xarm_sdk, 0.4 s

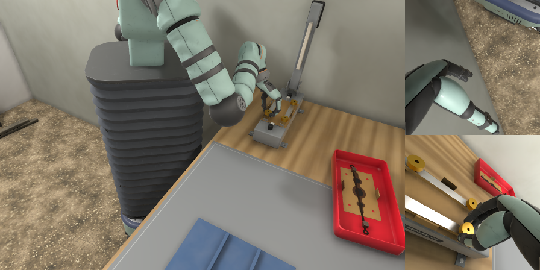R 375 -189 841, -1 0 -100, 59 -81 -1, 17, tips 15 24 104, 20 53 105, 6 54 105. L -102 383 500, -68 30 -67, -70 0 71, 81, tips 13 10 103, 18 -89 104, 3 -89 105. Base. Camera -2 -906 1366, 15 75 -64, 98 -17 3
right.set_servo_cartesian([374.9, -189.3, 841.1, -179.6, 0.2, 35.8])
right.set_gripper_position(179)
right.move_thumb(14.9, 24.2, 104.1)
right.move_index(20.3, 53.4, 105.1)
right.move_middle(5.6, 54.2, 105.2)
left.set_servo_cartesian([-102.2, 383.3, 499.9, 133.0, 12.3, -102.5])
left.set_gripper_position(850)
left.move_thumb(12.7, 10.3, 103.3)
left.move_index(17.8, -89.0, 104.3)
left.move_middle(3.4, -89.5, 105.3)
base.move(0.0, 0.0, 0.0)

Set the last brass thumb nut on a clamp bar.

right.set_servo_cartesian([374.7, -189.8, 840.9, -179.9, 0.1, 48.4])
right.set_gripper_position(212)
right.move_thumb(15.0, 23.0, 104.2)
right.move_index(20.2, 55.9, 105.3)
right.move_middle(6.0, 55.9, 105.2)
left.set_servo_cartesian([-102.4, 383.2, 500.0, 133.0, 12.3, -102.5])
base.move(0.1, -0.1, 0.0)
